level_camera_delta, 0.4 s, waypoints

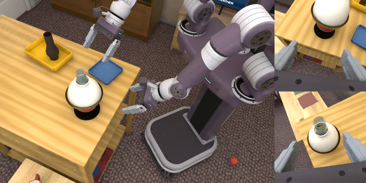R -102 649 633, -47 71 -53, -75 0 66, 94. L 36 759 497, -72 67 17, 23 0 97, 94. Base. Camera 1752, 7 81 58, 100 -8 0

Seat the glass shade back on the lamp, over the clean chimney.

done
